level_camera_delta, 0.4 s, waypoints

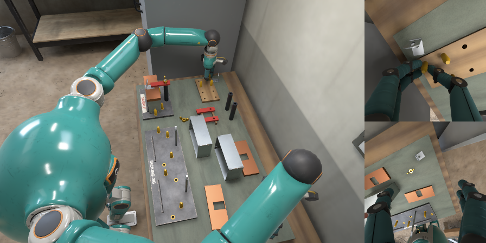R 241 657 218, 0 100 0, -17 0 -99, 126, tips 0 -75 146, 12 74 147, -12 74 147. L 142 809 921, 4 100 9, -32 9 -94, 10, tips 0 13 146, 12 -14 147, -12 -14 147. Base. Camera 854, 1 79 61, 100 -1 0

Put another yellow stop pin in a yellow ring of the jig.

R500500500 L500500500500500500490t500498500i500502500m500509499 B500500500
